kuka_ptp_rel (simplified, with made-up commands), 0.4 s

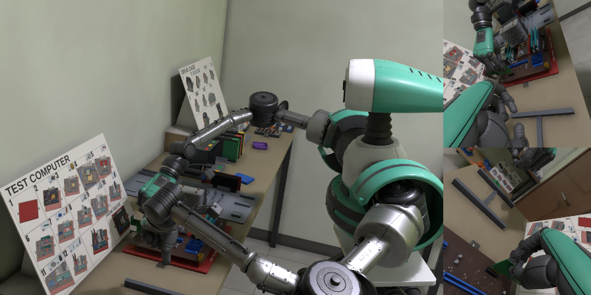R joints 105 36 -110 87 114 -30 -39, 595 -35 914, 23 7 -97, 29 95 14, 0, tips 15 43 124, 25 54 125, 8 55 125, -10 40 59, -21 39 54. L joints 75 53 -57 90 104 -79 -48, 526 195 966, -1 0 -100, -18 98 0, 8, tips 17 -31 106, 18 -64 108, 6 -44 74, -10 -40 66, -22 -39 60. Torso joints 234. Base. Camera 434 1057 1565, -1 -94 -35, -99 -3 10

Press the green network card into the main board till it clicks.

R: PTP_REL {A1 -1.07, A2 -0.26, A3 0.11, A4 -0.54, A5 -0.29, A6 0.52, A7 -0.47}
